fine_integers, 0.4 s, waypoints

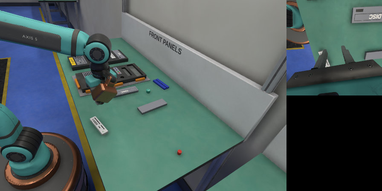R 409 -207 72, 1 1 -100, 100 2 1, 46. Camera 183 -726 525, 52 60 -61, 80 -60 8
40860,-20659,7182,21923,22478,235,4566

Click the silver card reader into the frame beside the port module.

34918,-27690,4821,21429,22930,6,4566
